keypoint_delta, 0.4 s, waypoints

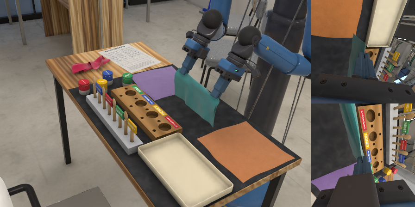R 147 605 1142, -40 88 -25, -74 -47 -47, 2. L 248 605 980, -40 88 -25, -75 -47 -47, 2. Base. Camera 790, 3 56 83, 100 -6 0

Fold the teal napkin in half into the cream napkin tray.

R490499440502502500495497496 L491500440494495496501500500 B500500500
